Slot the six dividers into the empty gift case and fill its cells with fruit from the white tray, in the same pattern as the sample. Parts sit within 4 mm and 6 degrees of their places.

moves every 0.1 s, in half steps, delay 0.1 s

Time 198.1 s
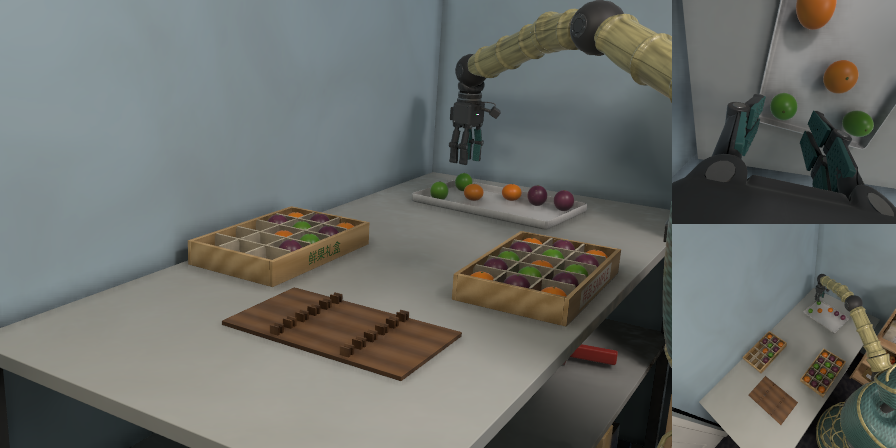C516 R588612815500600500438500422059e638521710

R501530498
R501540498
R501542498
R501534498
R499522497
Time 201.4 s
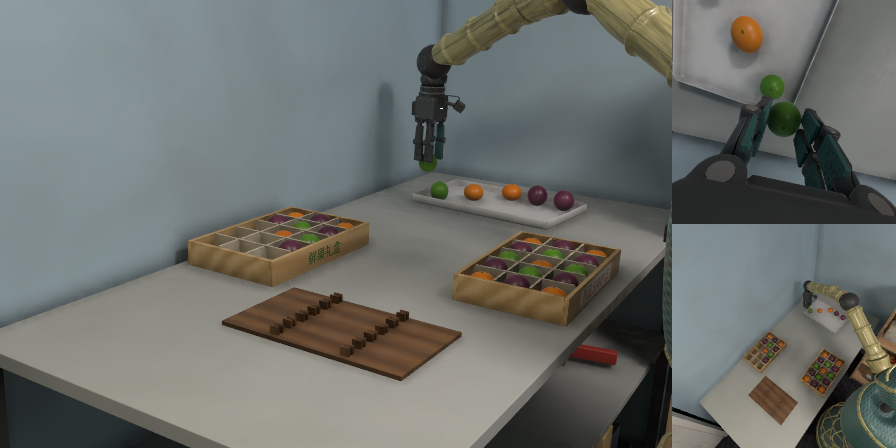C516 R558605781500600500443500418040e623499692

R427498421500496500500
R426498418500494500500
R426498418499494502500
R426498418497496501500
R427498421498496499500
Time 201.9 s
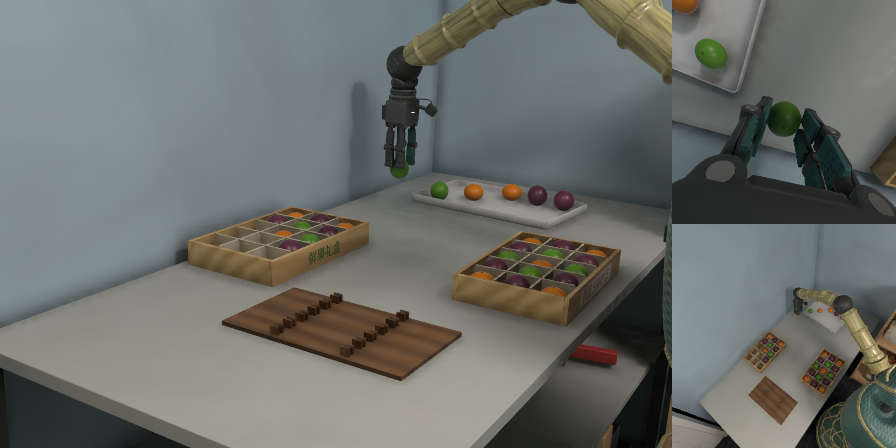C516 R538605760500600501448500415040e612494681

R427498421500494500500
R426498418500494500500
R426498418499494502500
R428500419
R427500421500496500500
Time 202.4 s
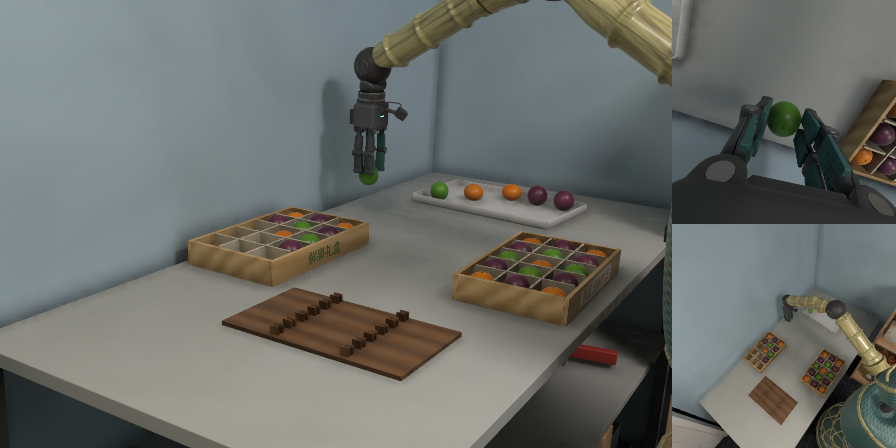C516 R518604738500600500452500412040e601494670

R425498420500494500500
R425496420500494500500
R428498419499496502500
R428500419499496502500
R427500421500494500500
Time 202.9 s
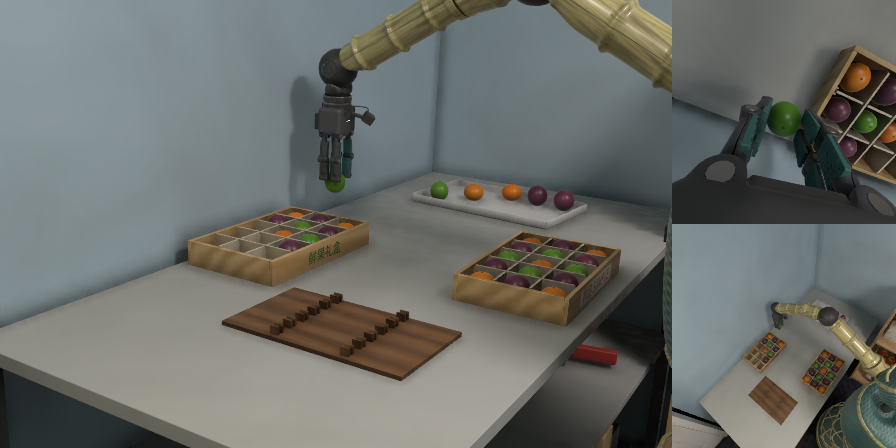C516 R498604717500600500456500410040e590496658

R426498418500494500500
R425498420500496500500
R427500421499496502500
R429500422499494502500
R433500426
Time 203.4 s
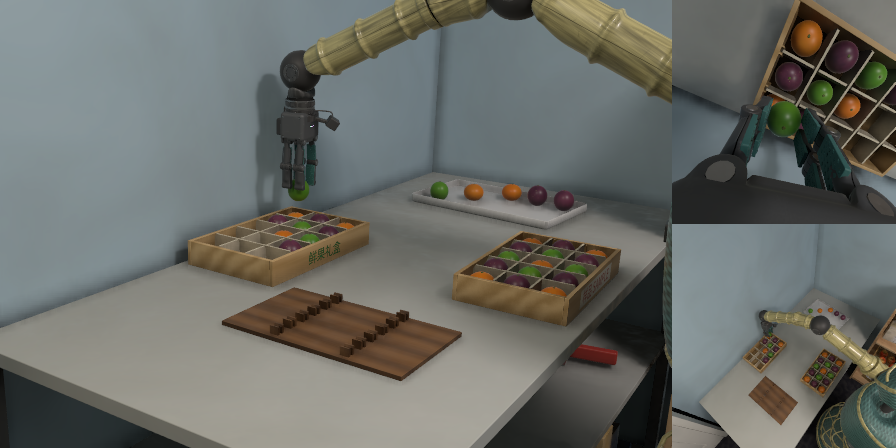C516 R478604695500600500460500408040e579503646

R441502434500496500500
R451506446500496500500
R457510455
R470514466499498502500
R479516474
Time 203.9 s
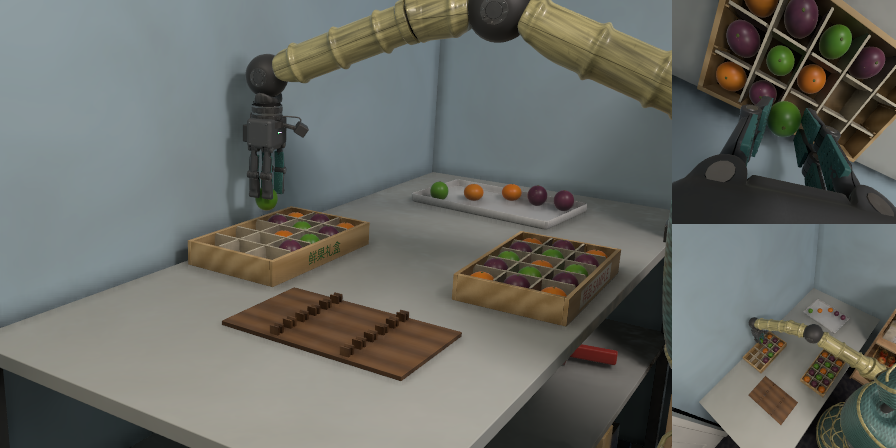C516 R463606679501600500463500407040e570513638

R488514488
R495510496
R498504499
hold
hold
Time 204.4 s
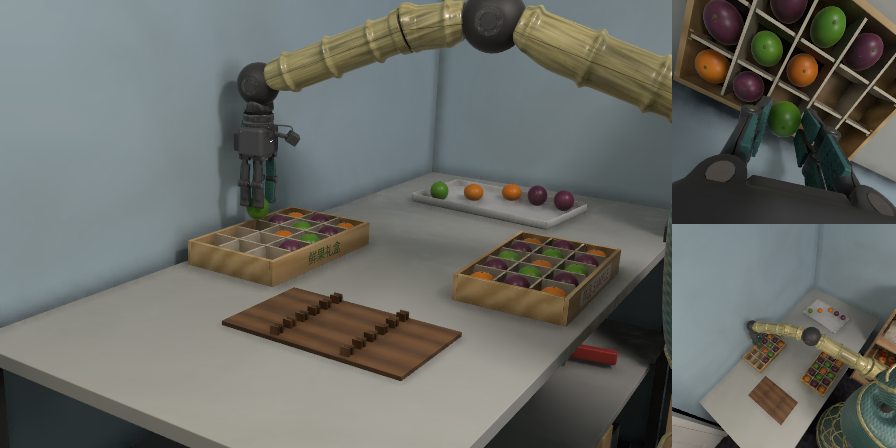C516 R460609675500600500464500407040e568517636

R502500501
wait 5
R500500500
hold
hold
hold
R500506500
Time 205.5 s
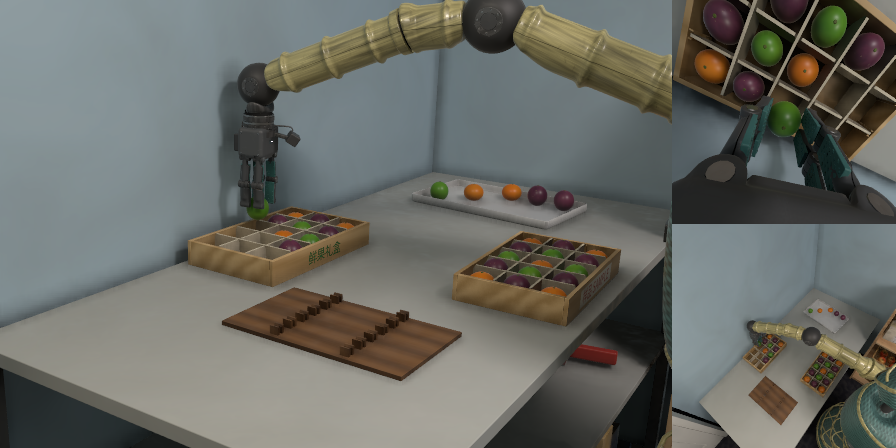C516 R460609676500600500464500407040e568517636

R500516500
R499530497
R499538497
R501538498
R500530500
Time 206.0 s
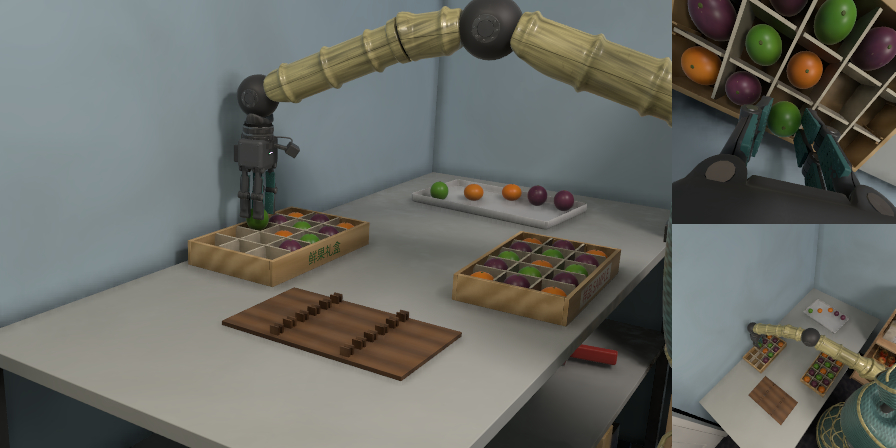C516 R460616675500600500464500407040e567520637

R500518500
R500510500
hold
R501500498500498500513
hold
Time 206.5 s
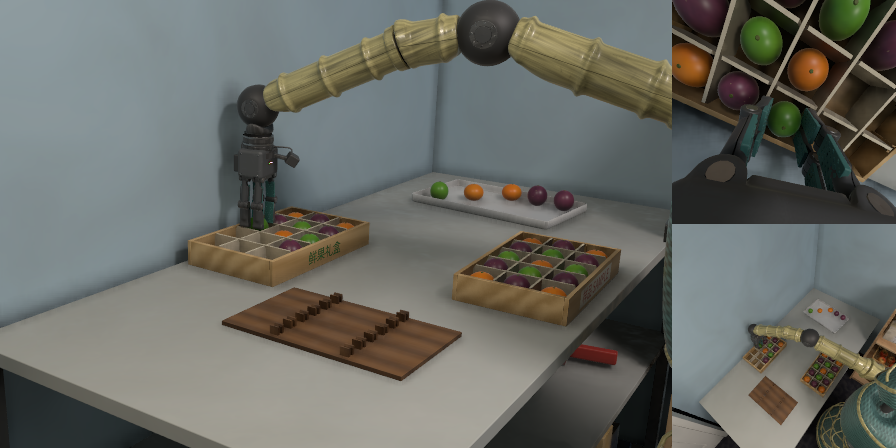C516 R460620675500600500464500407040e566522637

hold
R500500500
hold
hold
hold
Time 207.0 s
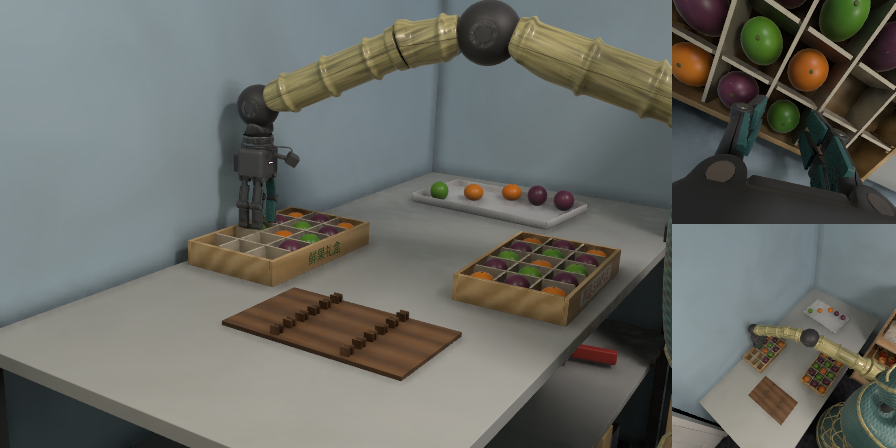C516 R460620675500600500464500407053e566522637

R500490500
R500476500
R505456504
R514444513500502500500
R537450540500504500500
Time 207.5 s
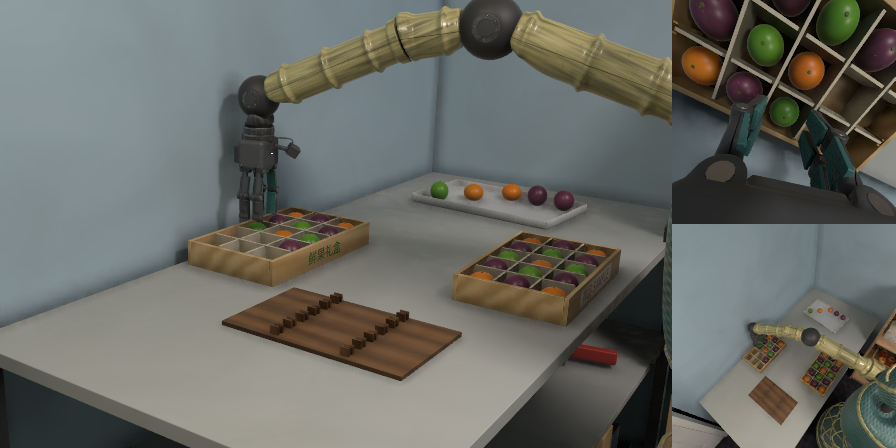C516 R461614676500600500464500407053e567519637

R560470564500504500500
R573486579500506500500
R576494578501506498500
R576498578501506498500
R577498581500506500500
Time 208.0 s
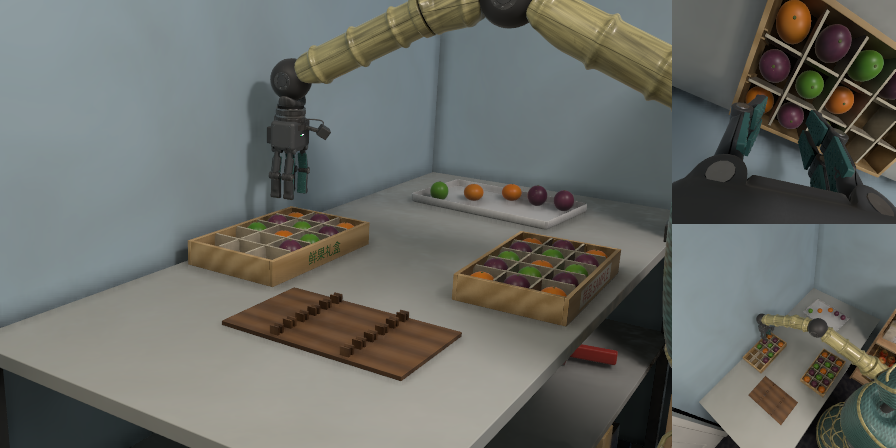C516 R477608694500600500460500408053e577506645

R580498584500506500500
R577498581500504500500
R575498580501504498500
R577500581501506498500
R579500582501506498500e537486540
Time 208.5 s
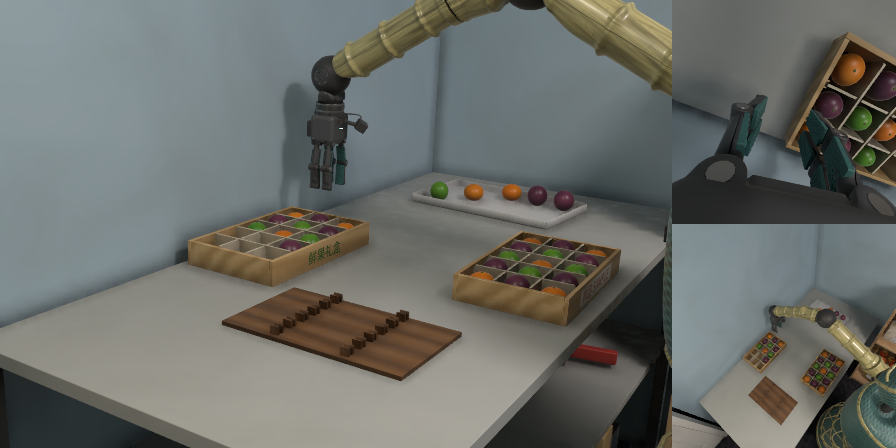C516 R498608716500600500455500411053e588498657

R575498580500506500500e537488538
R575498580500506500500
R575500580500506500503
R577500581501506498500
R575500580501506498500
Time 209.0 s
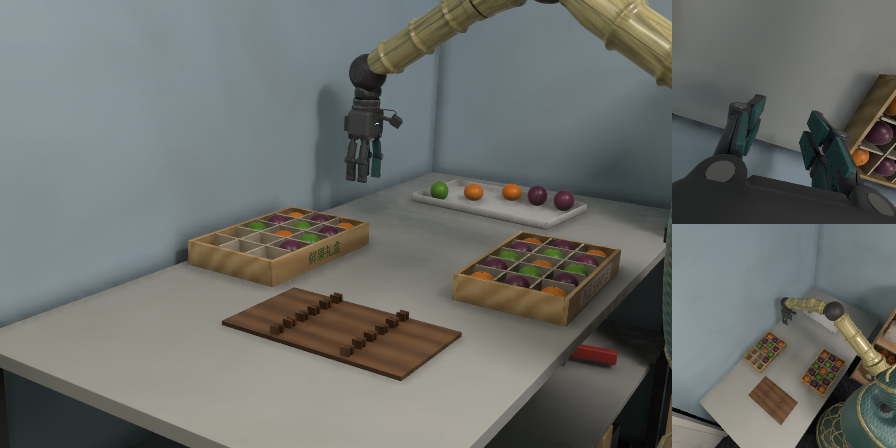C516 R518608738499600500450499413056e599495669

R575498580500506500500
R578498579500506500500
R579498582501506498500
R575500580501504498500
R573500579500504500500
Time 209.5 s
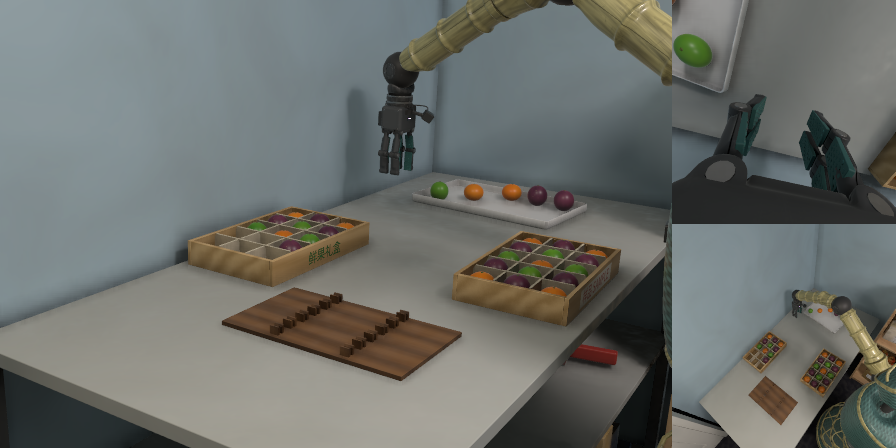C516 R539608760500600500446500416056e611496681

R577500581500506500500
R578498579502506501500
R576498578503506499500
R571498574501506498500
R564500570500506500500
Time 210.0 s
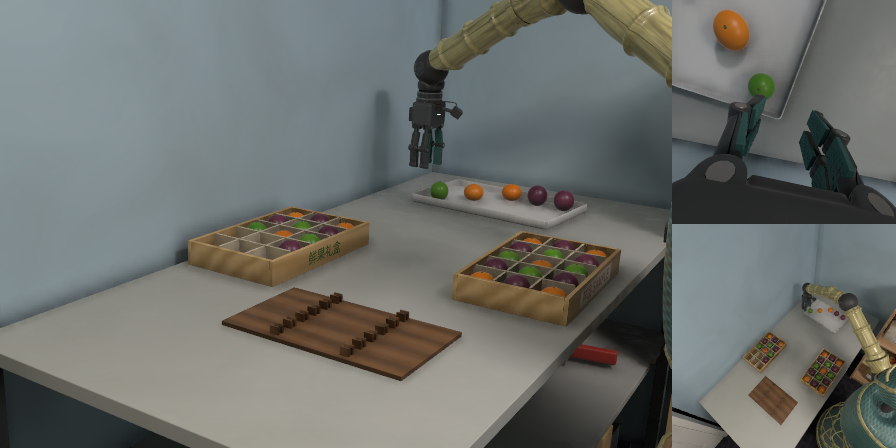C516 R560608782500600500441500419056e622500692

R559500563
R554500554503504499500
R545502546
R536506537500502500500
R528510529500502500500
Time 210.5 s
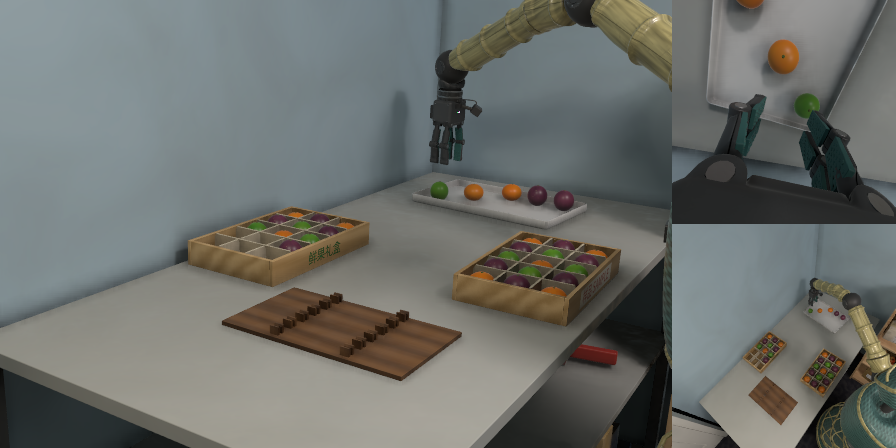C516 R574609797500600500439500421056e630506700

R523512522
R512510512
R505506504
hold
R501500498500502500500
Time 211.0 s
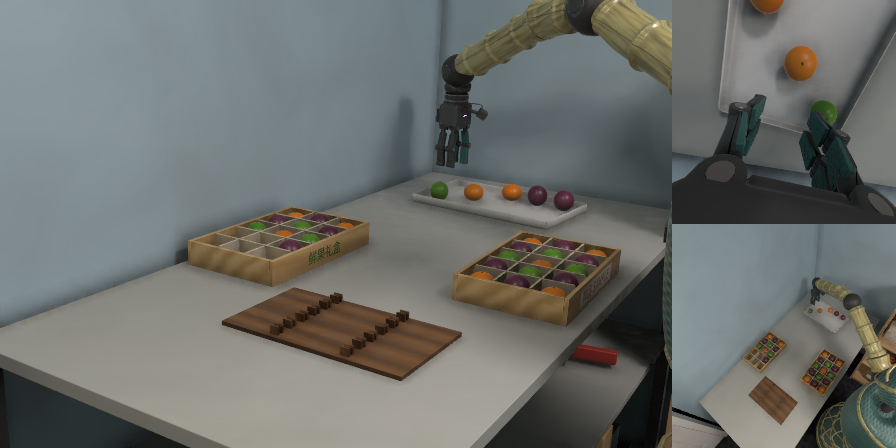C516 R578612802500600500438500421056e632511703

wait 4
R499498497
hold
R499496497
hold
hold
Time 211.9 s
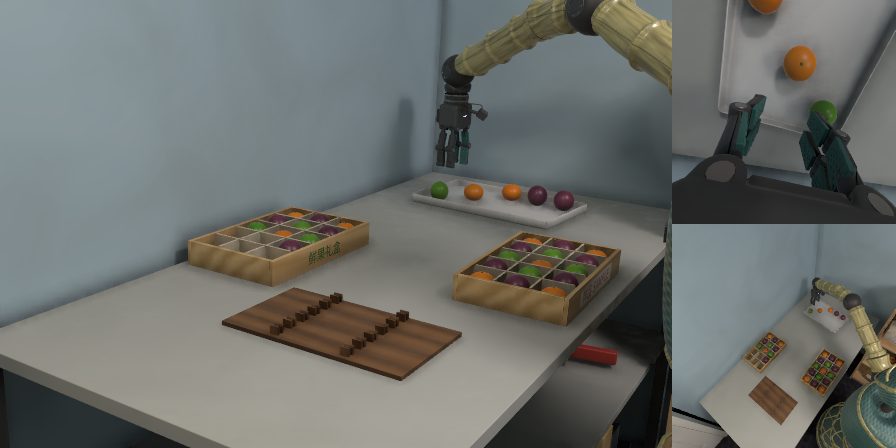C516 R578612802500600500438500422056e632511703

hold
R495500491
R491498482
R481496469
R474496457
R470498450
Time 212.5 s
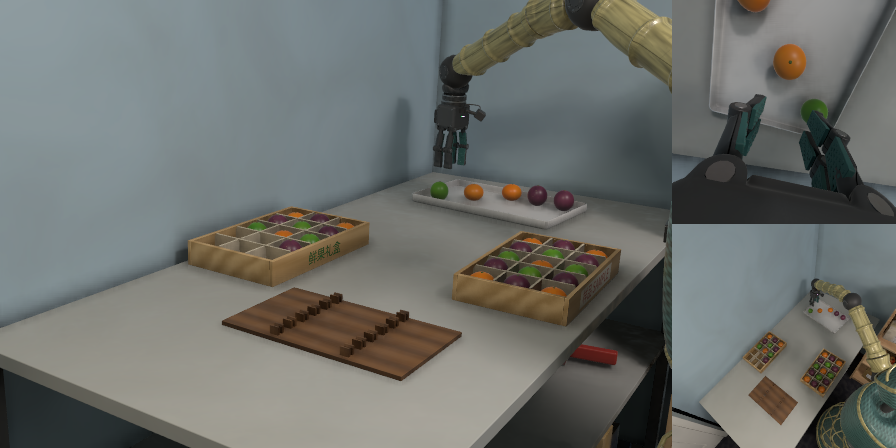C516 R575612797500600500438500422056e631508702

R470498450
R476500458
R481498469
R487498481
R493498488
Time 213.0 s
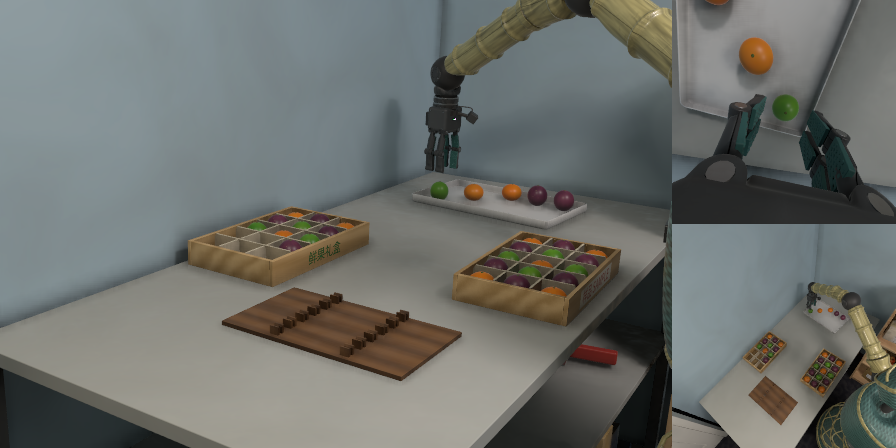C516 R569612787500600500437500422056e628501696

hold
hold
hold
R500508500
R500520500
R499534502
